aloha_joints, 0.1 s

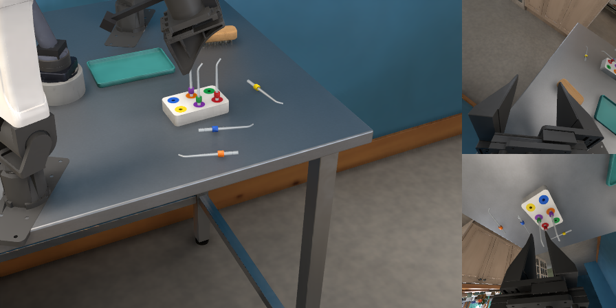R joints 54 4 104 57 102 37, 258 -48 106, 32 9 -94, -26 97 0, 23. L joints -55 -19 144 50 37 100, 302 359 122, 68 -42 -60, -49 -87 5, 75. Camera 480 -1009 644, -12 80 -60, 99 14 0
[-0.952, -0.332, 2.518, 0.870, 0.641, 1.746, 1.00, 0.934, 0.062, 1.812, 0.996, 1.779, 0.645, 0.30]

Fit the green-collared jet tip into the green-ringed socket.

[-0.952, -0.332, 2.518, 0.870, 0.641, 1.746, 1.00, 0.934, 0.062, 1.812, 0.989, 1.779, 0.644, 0.30]
